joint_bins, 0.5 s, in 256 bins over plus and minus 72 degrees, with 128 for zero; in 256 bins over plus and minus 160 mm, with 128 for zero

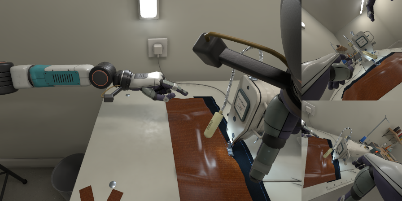R joints 78 60 -39 112 -114 97 -142, 548 -297 1021, 0 0 -100, 100 0 0, 93, tips 15 -10 122, 21 103 119, 4 105 123, -13 105 119, -28 101 98. L joints 69 37 -70 88 82 -15 -12, 675 -1 860, 37 -52 -77, -53 56 -64, 0, tips 32 -78 95, 29 -110 115, 5 -29 74, -8 -26 69, -19 -29 65. Torso joints 281. Camera 312 -299 1234, 54 57 -62, 71 -70 -2

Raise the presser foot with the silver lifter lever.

128 128 128 128 128 128 128 255 128 128 128 128 128 128 128 128 128 128 128 128 128 128 128 106 100 166 97 178 102 36 0 128 128 128 128 128 128 128 128 128 128 128 128 128 128 128 129
